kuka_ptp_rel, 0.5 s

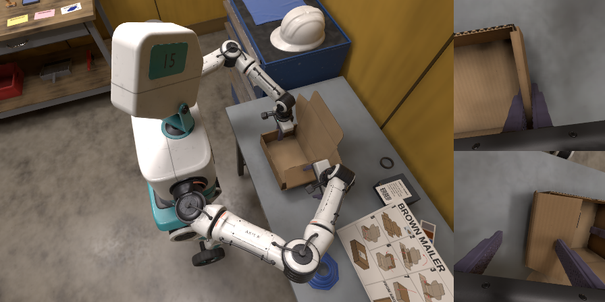R joints 101 48 -109 93 113 -66 39, 496 -186 907, 0 33 -94, 0 94 33, 100. L joints 88 25 -107 85 88 -71 62, 496 112 796, 2 0 -100, -1 100 0, 9. Torso joints 343. Base. Camera 107 -506 1928, 10 48 -87, 96 -29 -6

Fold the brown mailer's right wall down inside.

R: PTP_REL {A1 -0.87, A2 -13.11, A3 -4.08, A4 -1.70, A5 -6.38, A6 2.24, A7 12.28}
R: GRIP(75.9)
L: PTP_REL {A1 -0.10, A2 -0.02, A3 -0.05, A4 -0.04, A5 -0.08, A6 0.10, A7 0.01}
L: GRIP(0.0)
SET_torso({t1 1.1})
